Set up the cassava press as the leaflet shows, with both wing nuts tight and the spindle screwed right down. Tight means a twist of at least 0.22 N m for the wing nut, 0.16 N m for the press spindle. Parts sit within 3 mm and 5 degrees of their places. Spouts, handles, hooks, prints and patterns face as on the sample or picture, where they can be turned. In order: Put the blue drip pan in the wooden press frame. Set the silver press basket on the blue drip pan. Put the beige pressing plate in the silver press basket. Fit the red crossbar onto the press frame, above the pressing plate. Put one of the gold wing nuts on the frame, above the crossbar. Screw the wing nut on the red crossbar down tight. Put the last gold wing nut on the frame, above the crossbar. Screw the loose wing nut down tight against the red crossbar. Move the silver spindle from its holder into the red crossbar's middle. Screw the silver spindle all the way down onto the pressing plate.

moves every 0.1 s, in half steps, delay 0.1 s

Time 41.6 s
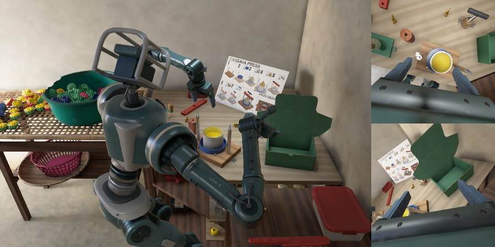C532 R574675518547548574571528436110e537680410 L515680580520594526580499441094e451629618

L439498584498494501496e411522542
L437516585498494501500
L439528584499494503496
L442536582497496504500
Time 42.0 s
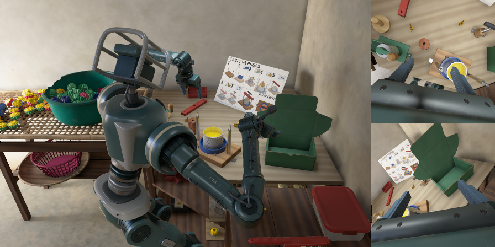C532 R574675518547548574571528436110e537679410 L500679600518595525583499444081e430632627

L443542579497496504496
L444546577498494501500
L446548576498494501495
L447552577499494503500
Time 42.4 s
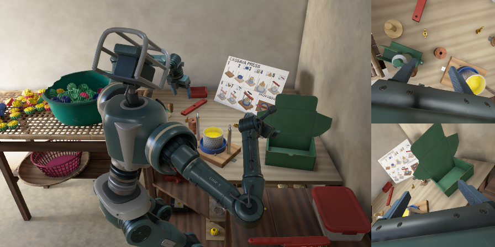C532 R574675518547548574571528436110e537679410 L487689618516596524585499448073e411643632

L447552577499494503496
L446552576498496501500
L446552576498496501496
L447554575498494501500
